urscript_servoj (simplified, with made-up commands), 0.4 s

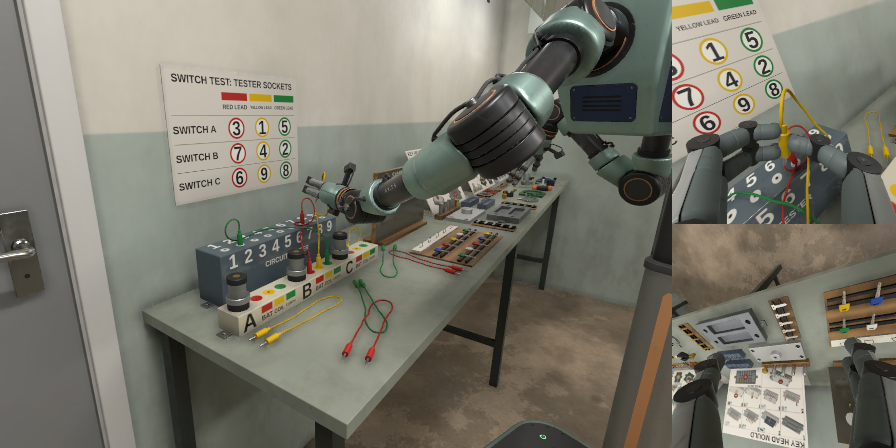R joints -3 11 138 1 -110 -92, 428 -292 223, 42 -15 -89, -6 98 -19, 126, tips 0 -75 146, 12 74 147, -12 74 147. L joints -30 60 96 52 25 69, 523 481 230, 99 -14 -3, -14 -89 -44, 4, tips 0 11 129, 12 -11 130, -12 -10 130. Torso joints 822. Base. Camera -305 993 420, 79 -54 -28, -56 -83 1
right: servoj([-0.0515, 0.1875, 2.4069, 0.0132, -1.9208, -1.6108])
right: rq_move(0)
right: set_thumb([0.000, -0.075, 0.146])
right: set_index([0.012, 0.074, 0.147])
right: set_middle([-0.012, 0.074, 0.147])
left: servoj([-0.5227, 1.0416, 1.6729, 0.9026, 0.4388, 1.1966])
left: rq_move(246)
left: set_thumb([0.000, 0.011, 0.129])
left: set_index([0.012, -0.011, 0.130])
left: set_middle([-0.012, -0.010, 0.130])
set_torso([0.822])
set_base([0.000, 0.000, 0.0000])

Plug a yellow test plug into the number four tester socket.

right: servoj([-0.0499, 0.1863, 2.4053, 0.0119, -1.9211, -1.6119])
left: servoj([-0.5012, 1.0325, 1.6312, 1.5919, 0.5477, 0.9105])
left: rq_move(255)
left: set_thumb([0.000, -0.002, 0.120])
left: set_index([0.012, 0.001, 0.123])
left: set_middle([-0.012, 0.002, 0.124])
